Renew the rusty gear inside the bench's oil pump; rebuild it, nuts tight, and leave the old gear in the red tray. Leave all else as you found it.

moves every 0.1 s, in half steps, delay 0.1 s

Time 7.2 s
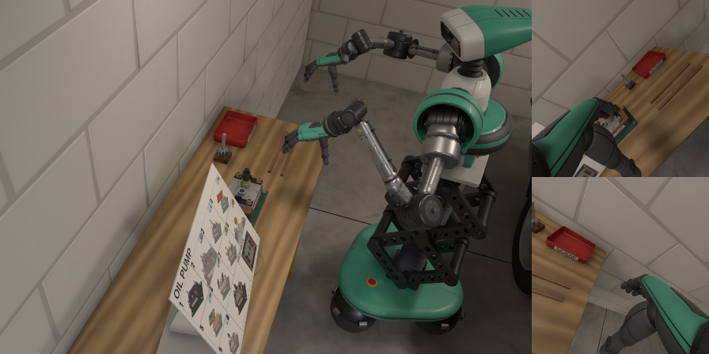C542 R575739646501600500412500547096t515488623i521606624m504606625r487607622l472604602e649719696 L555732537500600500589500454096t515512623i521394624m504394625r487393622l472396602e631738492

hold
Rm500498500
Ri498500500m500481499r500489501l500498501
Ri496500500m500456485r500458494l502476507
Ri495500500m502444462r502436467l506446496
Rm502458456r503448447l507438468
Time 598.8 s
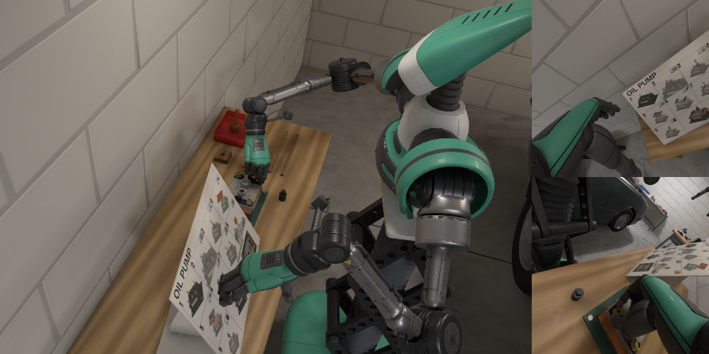C542 R524762540500600501529501404004t516534624i516561624m507543566r490540558l478541553e584705607 L518698389500600500600500492096t515512623i521394624m504394625r487393622l472396602e600708379

R498498501500390500500e423492433
R500498500502396499500t498501500i499501500m499500509r500500508l501498507
R500498500502434499500t499509497i500494498m499500507r500501506l501499505
R500498500502474499500t501515495i502487496m500501502r500501502l500500501
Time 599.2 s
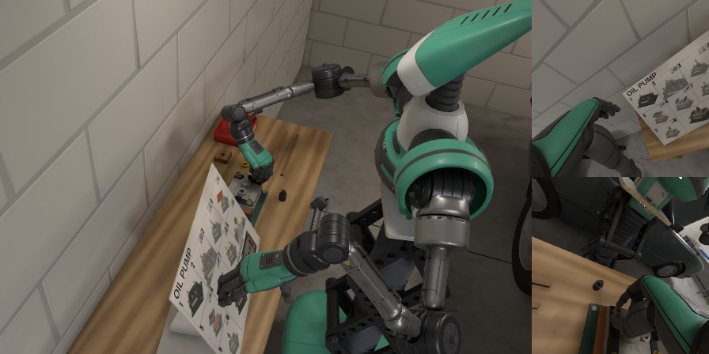C542 R524762540501600500585499447003t516534624i516561624m506543570r490540562l479539556e570704594 L518698389500600500600500492096t515512623i521394624m504394625r487393622l472396602e600708379

Rt501517494i503484495m500500497r500500497l500500497
R503500501500506500500t501513495i502488496r500500497l501500498
R502500499500542500500t501514495m500500497r500500497l501501498
R502500499500580500500t501515495i502488496m500500497r500500497l501501498
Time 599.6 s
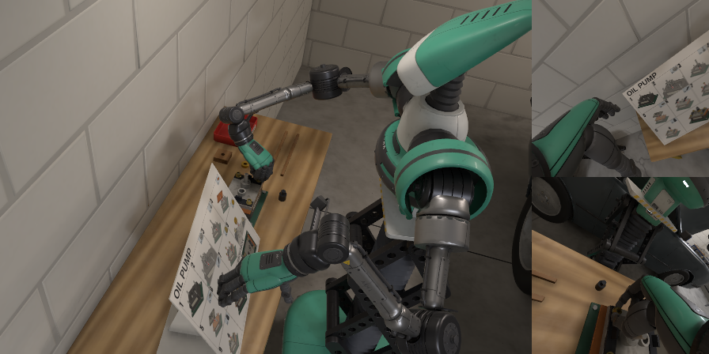C542 R524762540501600501585500448000t516536623i516559624m506543569r490540561l479539555e568704592 L518698389500600500600500492096t515512623i521394624m504394625r487393622l472396602e600708379

R503500501500600500500t501517494i502486495m500500497r500500497e563504564
R503500501500606500500m500500497r500501497l500500498
R502500499500608500500t503517494m500500497l500500498
R501500497500600500500t503513496i502490496m500500498
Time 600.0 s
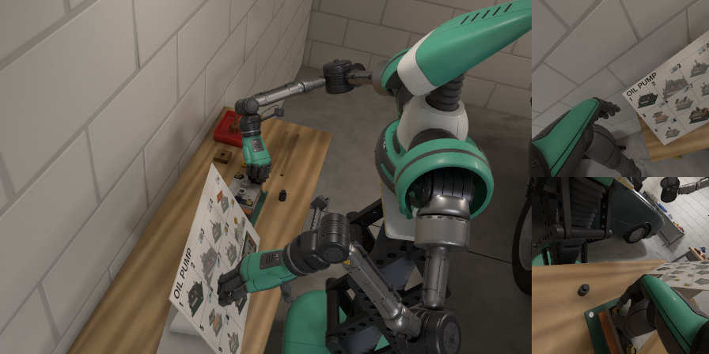C542 R524762540501600501532501405000t515536623i516558624m506544565r491541558l479540553e580705603 L518698389500600500600500492096t515512623i521394624m504394625r487393622l472396602e600708379

R501500497498566501500t501504499i501496499m500500501r500499501l500500501
Rt500499500i500501500
R500500500500506500500i500502500m500500502
R500500500500494500500t501500500
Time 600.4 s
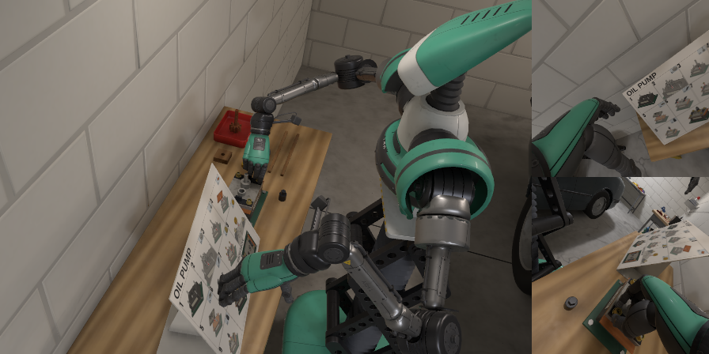C542 R524762540501600500493500400003t514534624i516559624m507543565r491540558l479540553e590704610 L518698389500600500600500492096t515512623i521394624m504394625r487393622l472396602e600708379

R500500500501456502500i500501500
R498500501500414500500
R497500499500392500500t500500499e420504440
R497500499500388500500
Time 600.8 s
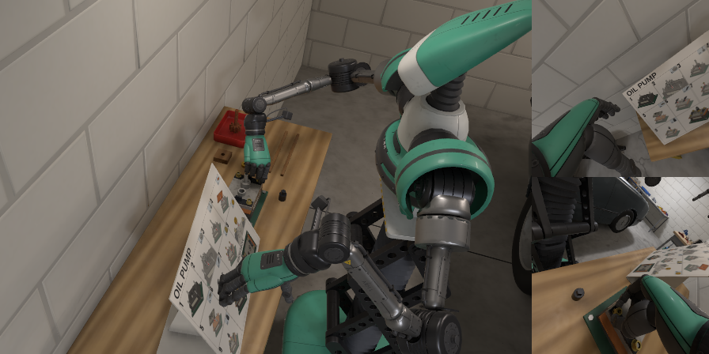C542 R524763540501600501531500405004t515534624i516561624m507543566r491540558l479540553e584705606 L518697389500600500600500492096t515512623i521394624m504394625r487393622l472396602e600708379

R498498501500388500500
R500498500502396499500i499501500m500500508r499500507l500499506
R500498500502432499500t500508498i500494498m500500506r499500506l500499505
Rt501515496i502487496m500501502r499501502l500500501
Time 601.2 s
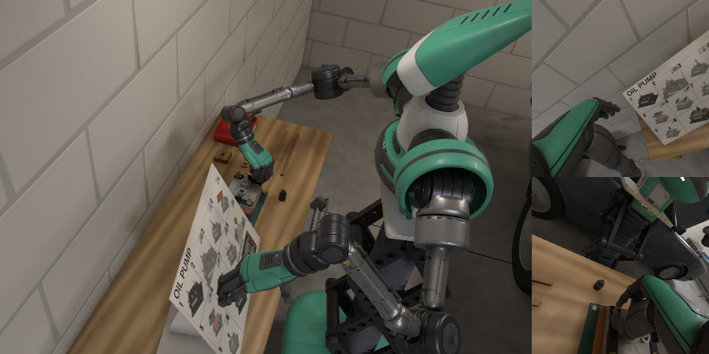C542 R524763540501600500587500450004t516534623i516562624m507543570r490540562l479540556e570704593 L518698389500600500600500492096t515512623i521394624m504394625r487393622l472396602e600708379

Rt500516495i502485495m500500497r500500497
R501500502500506500500t501513496i502489496r500500497
R502500499500542500500t500510497i501492497m500500497r500500497l501501498e522500526
R502500499500582500500t501510497m500500497r500501497l501501498
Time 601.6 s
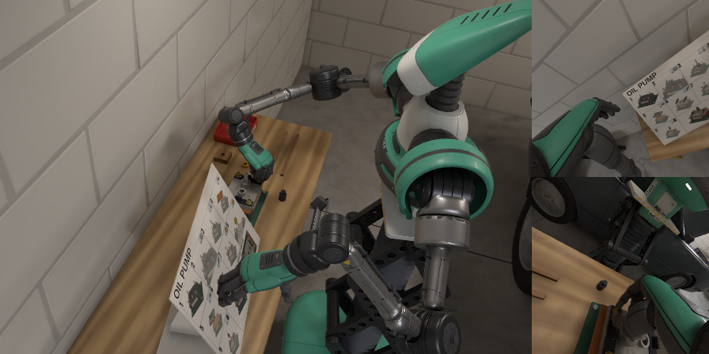C542 R524762540501600500587500451000t516536623i516559624m507543569r490540561l478540555e568704591 L518698389500600500600500492096t515512623i521394624m504394625r487393622l472396602e600708379

R503500501500604500500m500500497l501501498
R503500501500610500500t501512496i501491497m500500497r500501497l500500498
R502500499500610500500t501514495i502489496m500500497l500500498
R501500497500604500500t501512496i501491497m500500498e571486558
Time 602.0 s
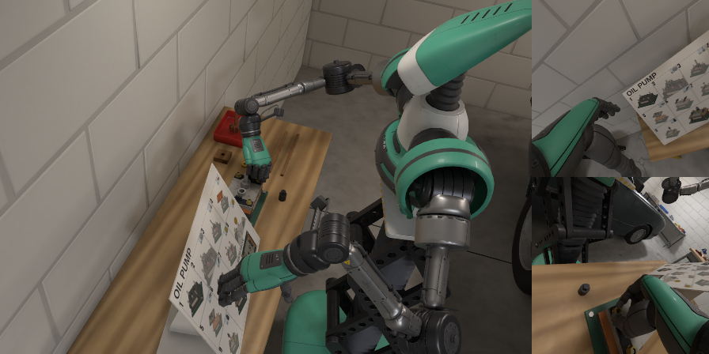C542 R524763540501600501533501406001t516536623i516559624m507544565r490541558l479541553e580705603 L518698389500600500600500492096t515512623i521394624m504394625r487393622l472396602e600708380

R501500497498568501500t501504499i501497499m500500501r500500501l500500501
R502500499498528501500t500499500i500501500
R499500498500506500500m500500502
R499500498500494500500
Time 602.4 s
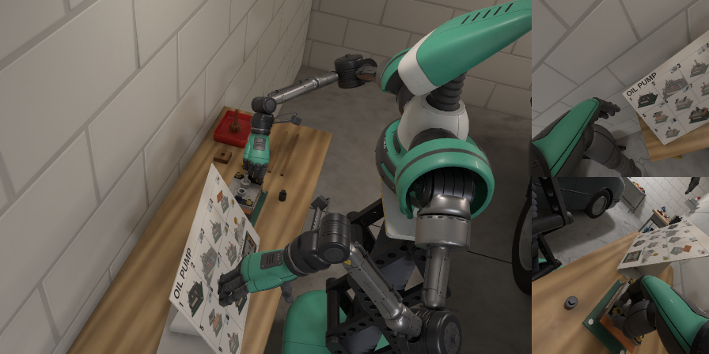C542 R524762540501600501493501400003t515534623i516560624m507544565r490541558l478541553e590703611 L518698389500600500600500492096t515512623i521394624m504394625r487393622l472396602e600708380

R500500500500456500500
R498502501500414500500
R498500501500392500500
R497498499500388500500t501502500i500499500
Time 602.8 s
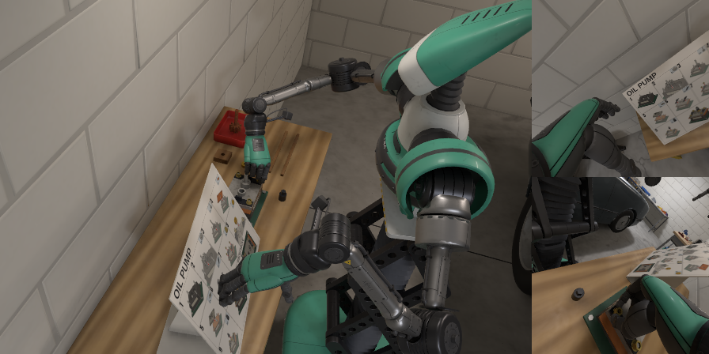C542 R524763540500600501531500405003t516534623i516561624m507543566r490541558l478541553e584705606 L518697389500600500600500492096t515512623i521394624m504394625r487393622l472396602e600708379

R498498501502388499500i500498500
R500498500502394499500t499501500i499502501m499500508r500499508l501498506e431486435
R500498500502432499500t499508498i501495499m499500506r500499506l501498505
R500498500502472499500t500515495i502488496m500501502r500501502l501500501
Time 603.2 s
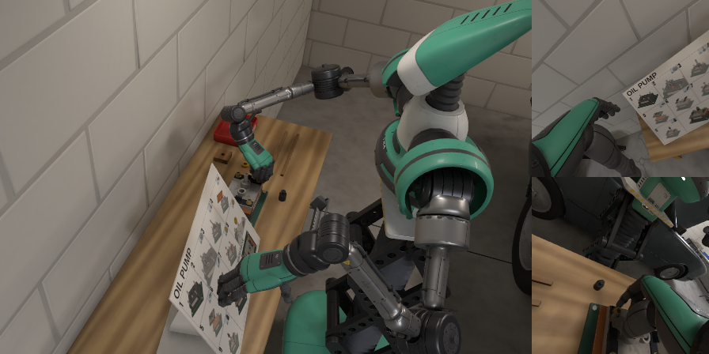C542 R524763540500600500587500450003t517534624i515562625m506543570r490540562l479540556e570704593 L518698389500600500600500492096t515512623i521394624m504394625r487393622l472396602e600708379

Rt500517494i502485494m500500497r500500497l501500497
R501498502500506500500t500518494i502485495r500500497
R502498499500544500500t501517494m500500497r500500497l500500498
R502500499500582500500m500500497r500500497l500500498
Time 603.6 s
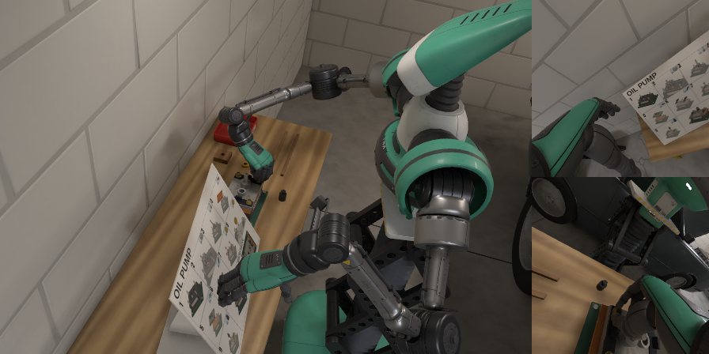C542 R524762540501600501587500451000t516536624i516559624m506543569r490540561l479539555e568704591 L518698389500600500600500492096t515512623i521394624m504394625r487393622l472396602e600708379

R502500499500604500500m500500497l500501498
R502500499500610500500m500500497r500501497l500501498e573500567
R502500499500610500500
R502500499500604500500t501513495i502490496
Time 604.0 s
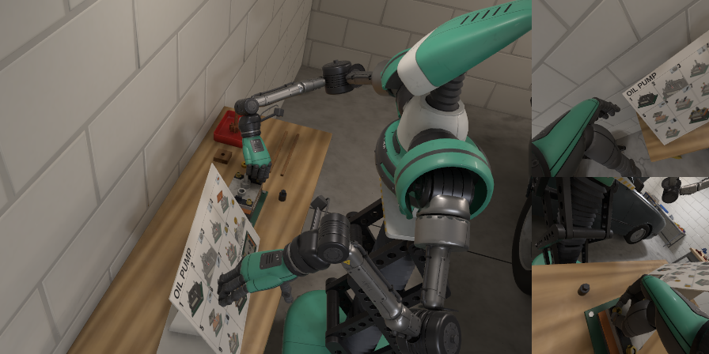C542 R524763540501600501533501405000t516536624i516559624m507544565r490541558l479540552e579705603 L518697389500600500600500492096t515512623i521394624m504394625r487393622l472396602e600708379

R501500497498568501500t501504499i501496499m500500501r500499501
R501500497498528501500t500499500i500501500l500499501
Rt501499500
R500500500500502500500t501499500i500502500
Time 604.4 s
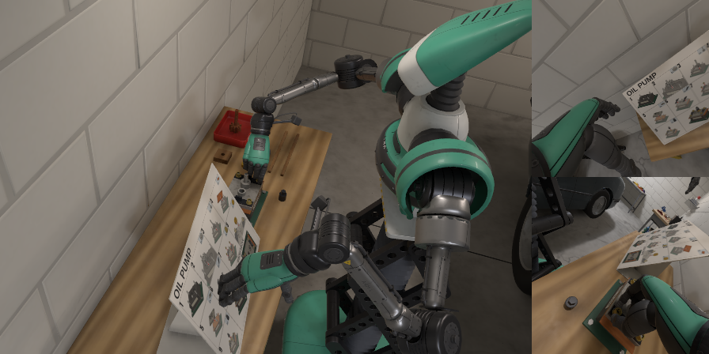C542 R524762540501600501493501400003t515534624i516559624m507544565r490540558l478540553e590704610 L518698389500600500600500492096t515512623i521394624m504394625r487393622l472396602e600708379

hold
Ri500501500
hold
Ri499499500
R499500498500492500500
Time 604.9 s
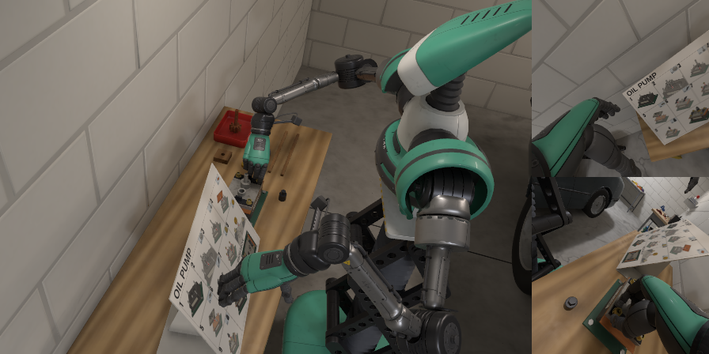C542 R524762540500600501492501400004t516533624i516561624m507544565r490540558l478540553e590704611 L518698389500600500600500492096t515512623i521394624m504394625r487393622l472396602e600708379

R498500501500456500500i500499500r500500501
R498500501500416500500
R498500501500394500500
R497500499500390500500e419496434
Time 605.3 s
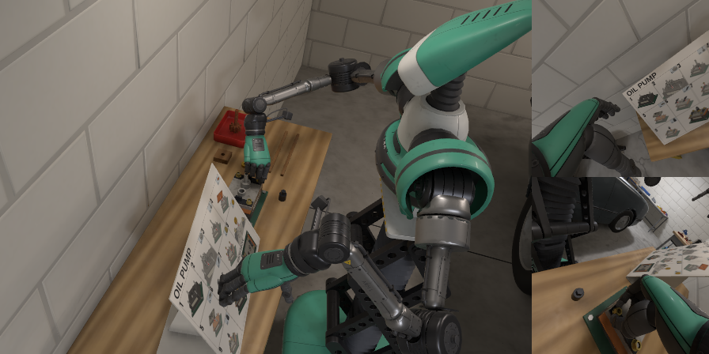C542 R524763540500600500531500405004t516533624i516561625m507544565r490540559l478540553e584705606 L518698389500600500600500492096t515512623i521394624m504394625r487393622l472396602e600708379

R498498501502390499500
R498498501502396499500t498502500m500500509r500500507l501499506
R501500502502432499500t499510497i501493498m500500507r500501505l501500505
Rt500517494i502486495m500500502r499501501l500501501
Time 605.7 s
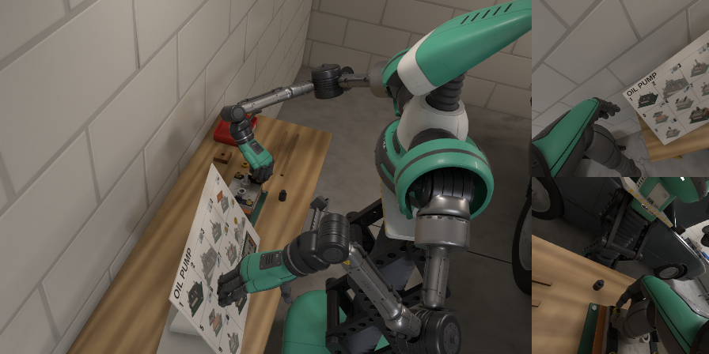C542 R524762540501600500587499450003t517534624i516561625m507543570r491540562l479539556e570704593 L518698389500600500600500492096t515512623i521394624m504394625r487393622l472396602e600708379

Rt500518493i502484494m500500497l501500497
R500500500500508500500t500511497i501490497r500500497l501500498
R500500500500542500500t501511497m500500497r500500497l501501498
R502500499500580500500t501511496i502489496m500500497l500500498
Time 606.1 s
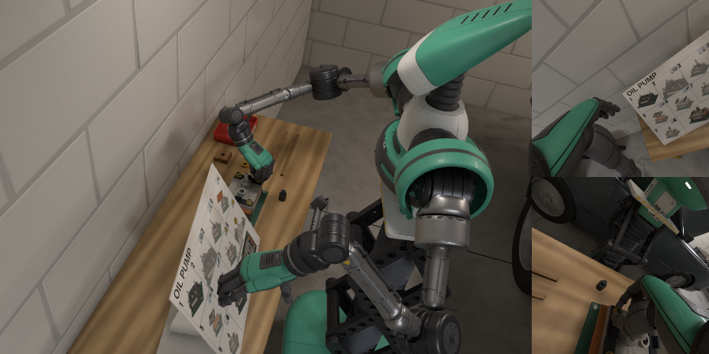C542 R524763540501600500587499450000t516536624i516559624m507543569r490540561l479539555e568704591 L518698389500600500600500492096t515512623i521394624m504394625r487393622l472396602e600708379

R502500499500604500500t501512496m500500497r500501497l500500498e564504566
R502502499500610500500t501514495i502487495m500500497r500501497l500500498
R500500500500610500500t502517494i502486495m500500497
R500500500500602500500t502513495i502489496m500500498
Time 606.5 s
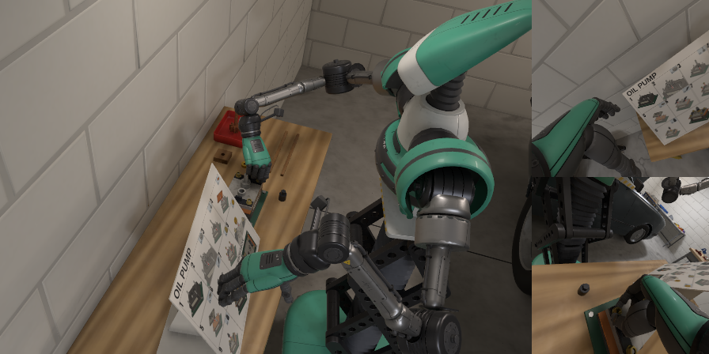C542 R524763540501600501533501406000t516535624i516558624m507543565r490541558l479540552e579705603 L518697389500600500600500492096t515512623i521394624m504394625r487393622l472396602e600708380

R499500498498568501500t501504499i501496499m500500501r500500501
R499500498498528501500t500499500i500501500l500500501
R499500498500506500500t500498500m500500502
R500502500500494500500i500502500
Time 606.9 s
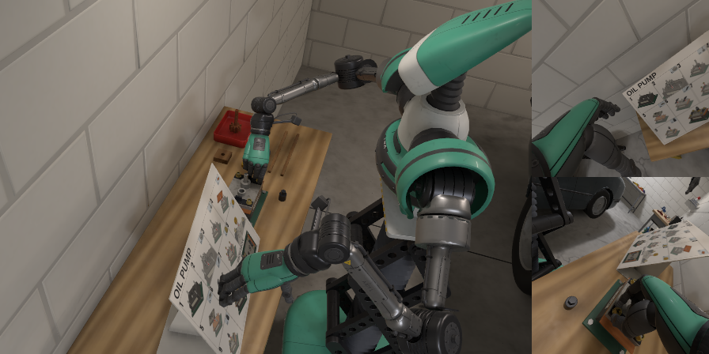C542 R524763540500600501494501400003t515534624i516560624m507543565r490541558l479540552e590704610 L518698389500600500600500492096t515512623i521394624m504394625r487393622l472396602e600708380

R498502501500456500500
R498502501500414500500
R497498499500392500500e419504441
R499498498502388499500
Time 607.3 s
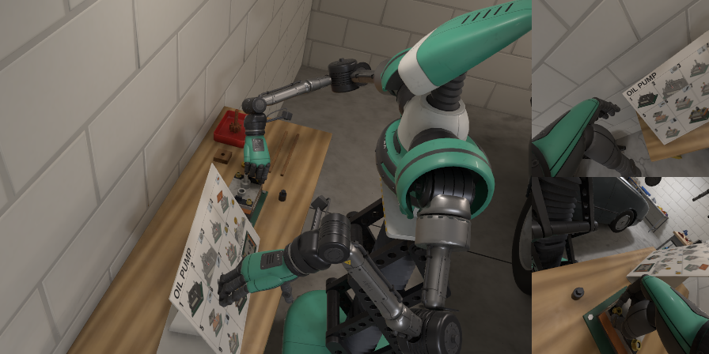C542 R524763540500600500531500405004t516533624i516562625m507543566r490541558l478540553e584705606 L518698389500600500600500492096t515512623i521394624m504394625r487393622l472396602e600708380

R498498501502388499500
R501498502501394497500t499498501i499503501m499500508r500499508l501499507
R501498502501432497500t499505499i500497499m499500507r500499507l501499506
R500498500502472499500t500513496i501489496m500500503r500500503l500500502
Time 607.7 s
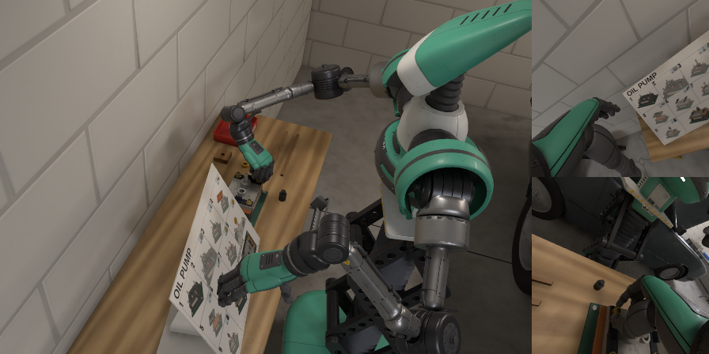C542 R524763540501600500587499451005t517533624i516563625m506543570r490540562l479539556e570704593 L518698389500600500600500492096t515512623i521394624m504394625r487393622l472396602e600708379

Rt500519493i503482493m500500497r500500497l500500497
R500500500500508500500t501514495i502488496r500500497l501500497
R502500499500544500500t500507498i501494499m500500497r500500497l501501498e522500526
R502500499500582500500t500504499i500496500m500500497r500500497l501501498
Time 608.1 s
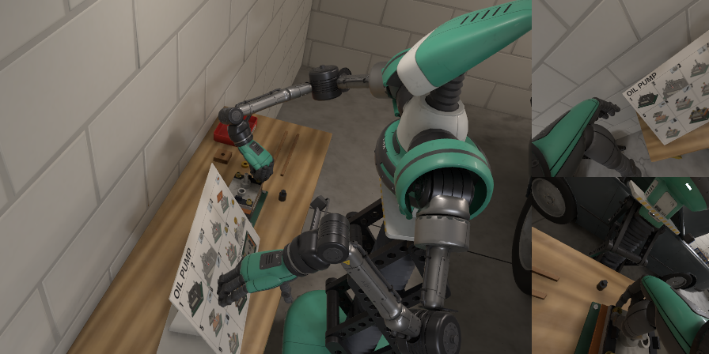C542 R524763540501600500587499451000t516536623i516559624m506543569r490540562l479539555e568704591 L518698389500600500600500492096t515512623i521394624m504394625r487393622l472396602e600708379

R502500499500604500500m500500497l500500498
R502502499500610500500m500500497r500500497l500500498
R500502500500610500500t500508498i500494498m500500497l500500498
R499502498500602500500t501507498i501495498m500500498e571488558
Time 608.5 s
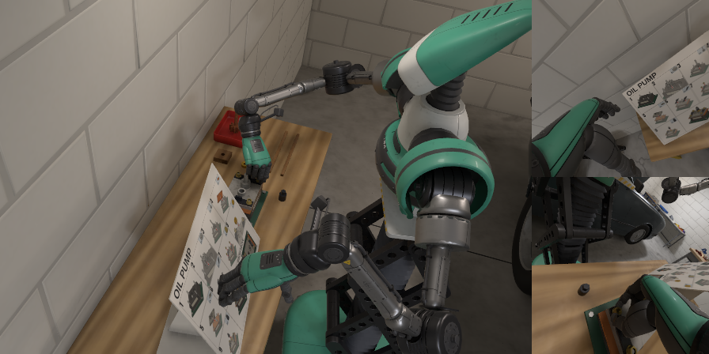C542 R524763540501600501533501406001t516535624i516559625m507543566r491540558l479540553e579705602 L518698389500600500600500492096t515512623i521394624m504394625r487393622l472396602e600708380

R499500498498568501500t500502499i500499499m500500501r500500501l500500501
Rt500499500i500501500
R500502500500506500500t500499500i500502501
R497502499500494500500t501499500
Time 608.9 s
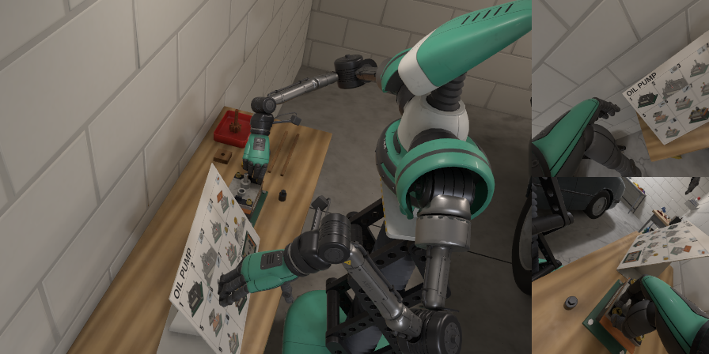C542 R524763540501600500494500400003t515533624i516560624m507543566r491540559l479540553e589703610 L518697389500600500600500492096t515512623i521394624m504394625r487393622l472396602e600708379

R498502501500456500500i500501500
R498502501500414500500
R499500498502392499500
R497498499502388499500
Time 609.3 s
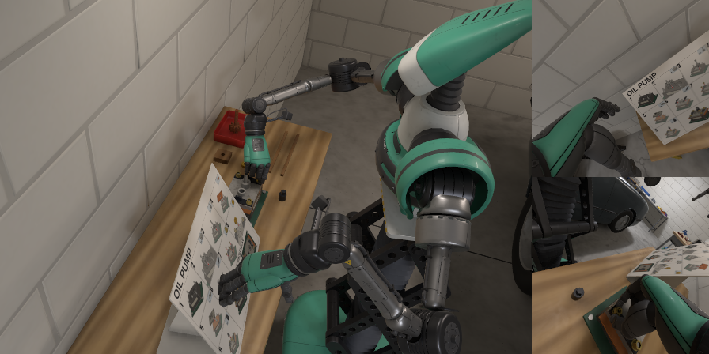C542 R524763540500600500531500405005t516533624i516562625m507543566r491540559l479540554e584705606 L518697389500600500600500492096t515512623i521394624m504394625r487393622l472396602e600708379

R500498500502386499500e421490430
R500496500500392500500t497501500i499500500m500500508r499500507l500499506
R500496500500430500500t496507499i500495499m500500507r499500506l500499505
Rt495512497i501489497m500501502r500501502l500500501
